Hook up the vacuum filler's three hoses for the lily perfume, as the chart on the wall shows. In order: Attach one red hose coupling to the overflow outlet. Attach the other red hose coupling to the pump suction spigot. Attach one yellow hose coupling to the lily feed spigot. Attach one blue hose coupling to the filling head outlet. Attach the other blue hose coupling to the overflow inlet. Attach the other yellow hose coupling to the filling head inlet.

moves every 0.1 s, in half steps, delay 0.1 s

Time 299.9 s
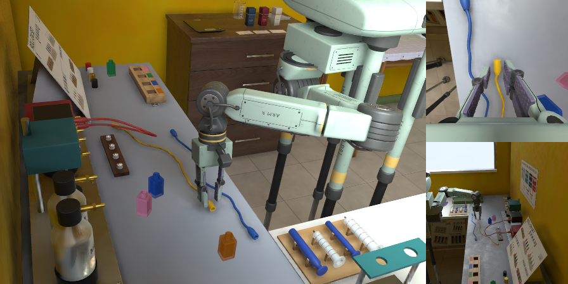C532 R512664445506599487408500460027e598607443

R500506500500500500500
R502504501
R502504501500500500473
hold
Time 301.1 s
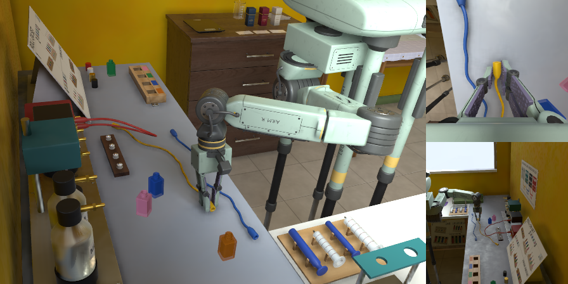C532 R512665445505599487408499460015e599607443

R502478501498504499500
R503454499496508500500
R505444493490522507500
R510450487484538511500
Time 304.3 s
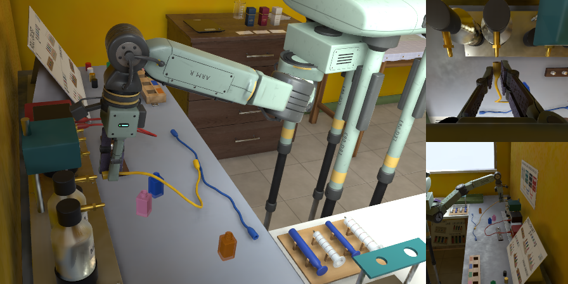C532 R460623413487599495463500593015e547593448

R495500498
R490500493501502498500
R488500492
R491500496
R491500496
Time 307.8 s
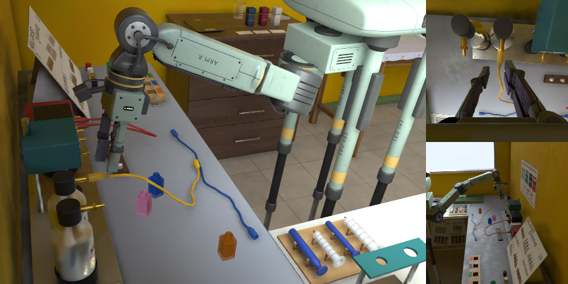C532 R462615412477595479451507587030e558589447

R552504510469468541500e641526477
R554504511468466547500
R562506512474464550500
R571512516481464553500
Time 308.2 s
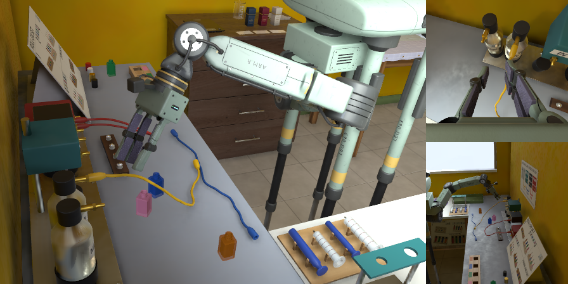C532 R477615415456572447426503567033e588593445

R582522521493460550500
R596534525508452547500
R603544524523450537500
R609554525536448527500
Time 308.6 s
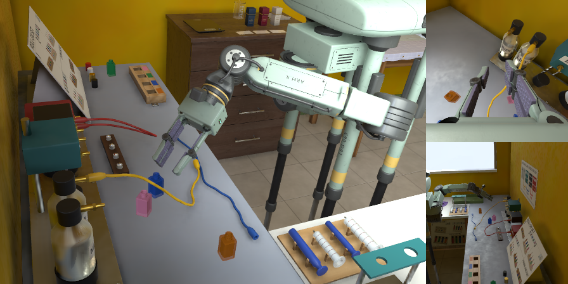C532 R497623420455562436411473537033e611603449

R609562525541446516500
R609570526542444508500
R604576527540446498500
R601580525539446491500
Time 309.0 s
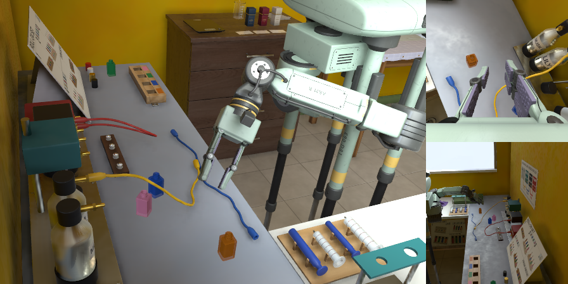C532 R517635425472575440407463497033e622610454

R589574522533452484500
R574566520528460482500e506486507
R558554517522470481500e506462511
R541540512515478485500e502460510
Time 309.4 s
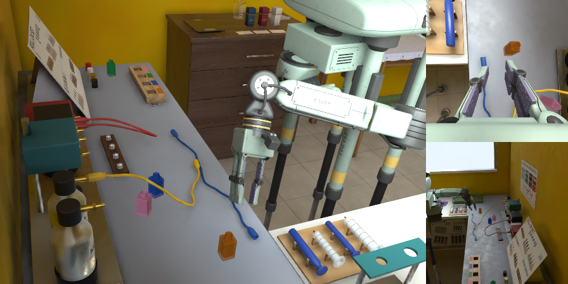C532 R534650430498588452410477462033e625607456

R524526506510486491500
R510514502
R502506501
hold
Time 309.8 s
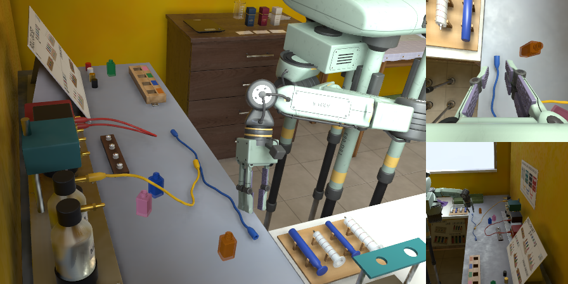C532 R536653430502589455412480457033e625605457

R498502499
hold
hold
R499508493510500498500
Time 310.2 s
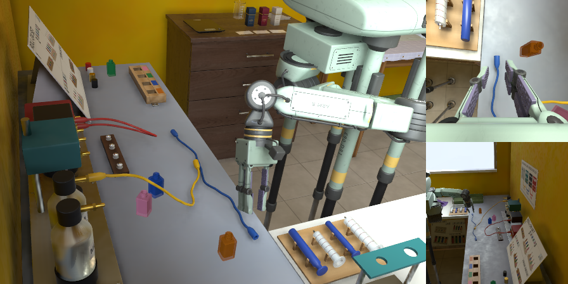C532 R536653430502589455412481457033e625605457

R500518485521500496496
R499528478530500496500
R501534474536502494496
R500534476533502495500
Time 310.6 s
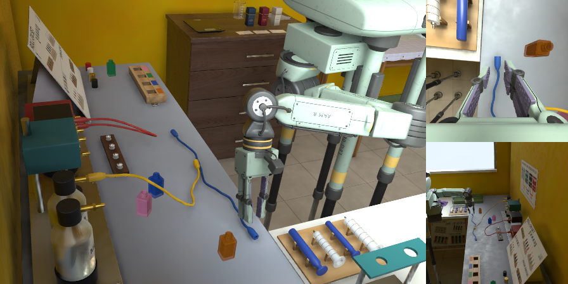C532 R536658426505596474411493455027e622609454

R500534480528500497500
R500530489516500498500
R500526496507500499473
R500514500
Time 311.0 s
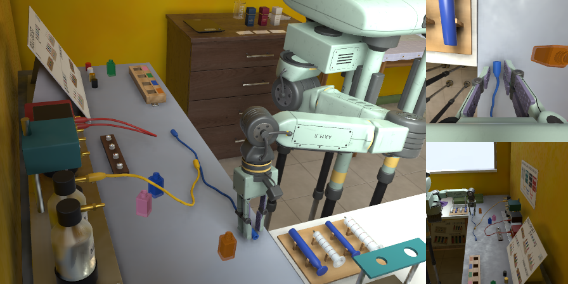C532 R536665423506599488411500455021e619613451

R500504500
hold
hold
hold
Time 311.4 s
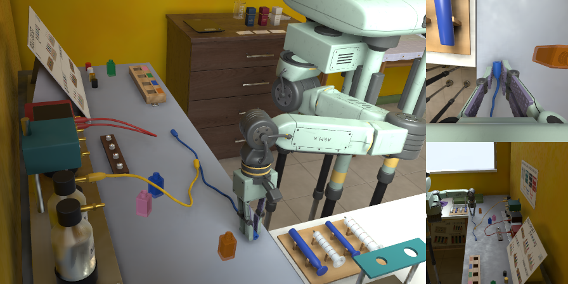C532 R536665423506599488411500455015e619614451

hold
hold
R499476502497502501500
R497450507495508502500e504458511
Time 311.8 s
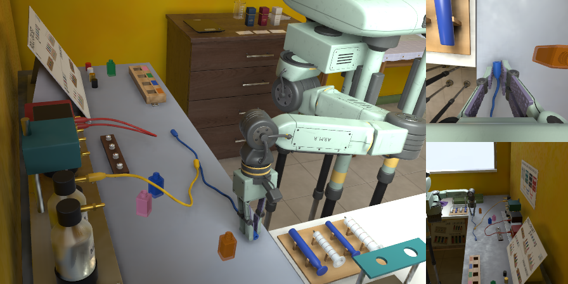C532 R536662423506599487410499456015e620613452

R489430519489524504500e513436521
R483426534483542508500e521448527
R478424545476554509500e528474526
R474424550472558509500
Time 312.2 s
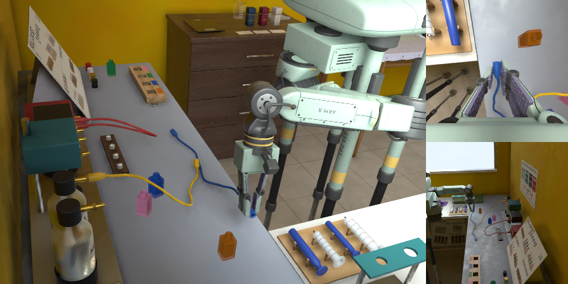C532 R532646431494596472401490488015e623603457

R462424547468560508500
R446424542466558507500
R421424530465554509500
R399428521467548510500e447492468
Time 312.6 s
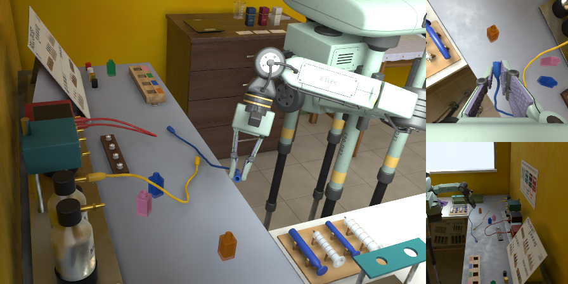C532 R521632438477587457404487526015e623599458

R382438505475536513500e425496456
R376450493480528515500
R374460492484524511500
R377470496489524504500
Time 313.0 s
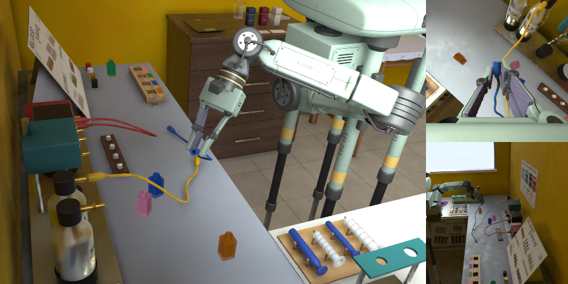C532 R496620438460578451414486549015e606596449

R376484504497528492500
R381496513502532481500
R390508526508538466500
R401516535514542458500
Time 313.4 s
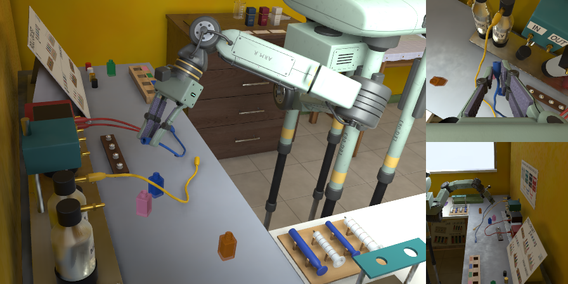C532 R468619442463586465430498571015e580590445

R412522540519544456500
R423524540522544460500
R434524536522540466500
R446520528518534473500
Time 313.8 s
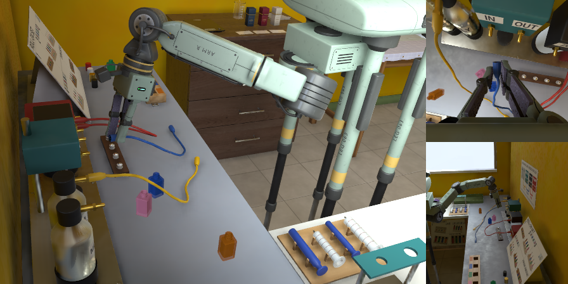C532 R453624450482598489455502589015e552590448

R456514515512522483500
R463508505507512490500
R475504498503506497500
R485500495500502500500
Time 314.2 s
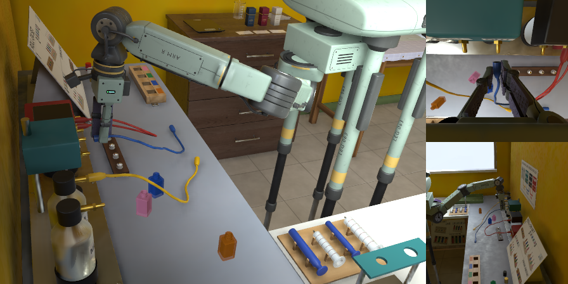C532 R446626451488599495463500593015e540592451

hold
R496498498
R496500498
hold
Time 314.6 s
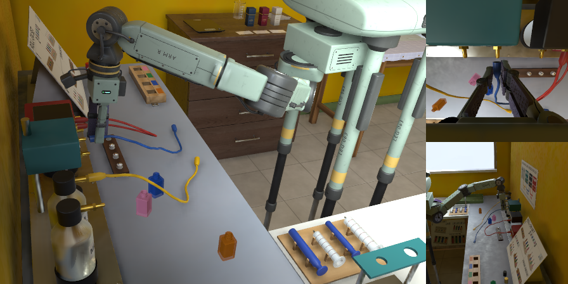C532 R445625450488599495463500593015e539592452

hold
hold
R498500499500502500500
R494500499500504500500
R490500498
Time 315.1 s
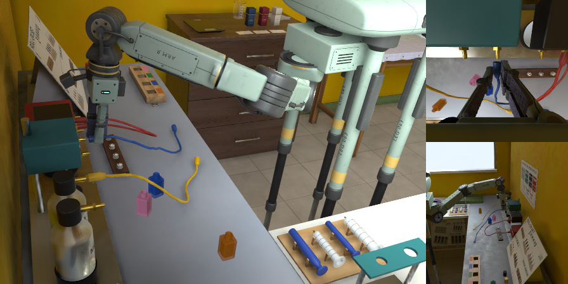C532 R444626450487599495464500593015e538592452

R491498496
R491498496
R491500496
R487500494
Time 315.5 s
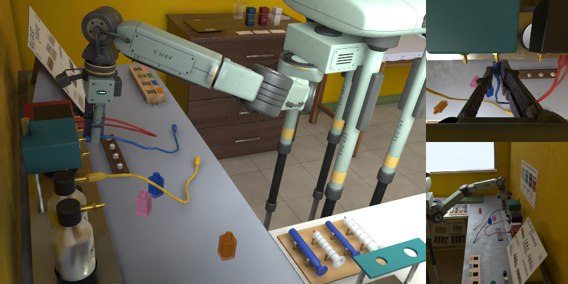C532 R442625449487599495464500593015e536592453

R485502494
R482502492
R482502492
R480502491
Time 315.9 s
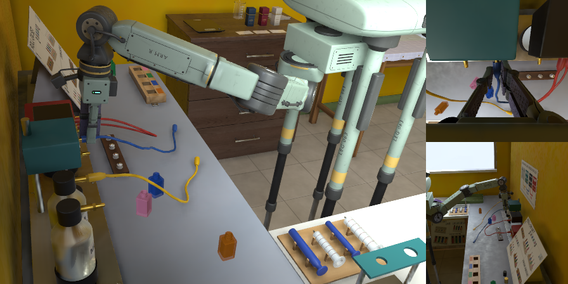C532 R440625449489599496465500594015e533593455

R478502490
hold
hold
R491502496
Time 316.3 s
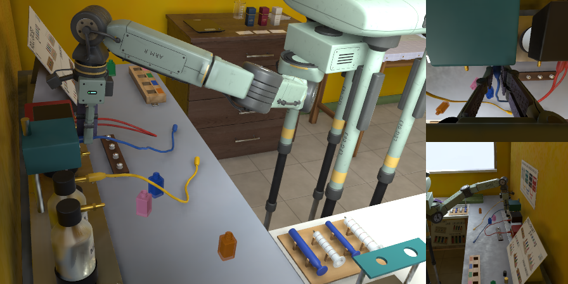C532 R439625448490599496465500594015e531593455

R498502499
R500502500
R502502501
hold
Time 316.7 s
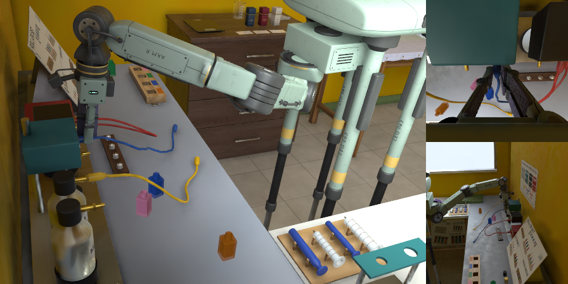C532 R440625448488599495464500593015e533592454

hold
R502502501500500500515
hold
hold
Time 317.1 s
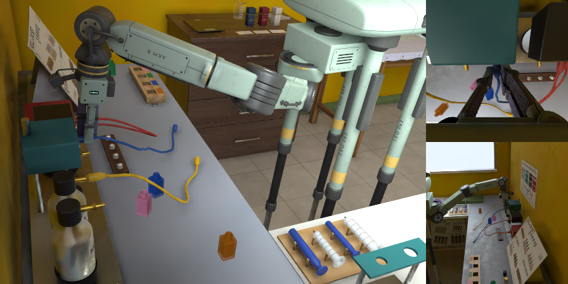C532 R440625448487599495464501593017e534593454

hold
hold
hold
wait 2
R507476503499502502500
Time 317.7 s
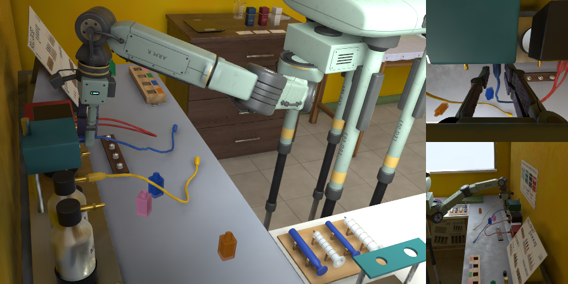C532 R440626448487599495464500593030e534593454

R516456509498504504500
R525458518492514512500
R532476527482524521500e570496470
R538494537472534529500
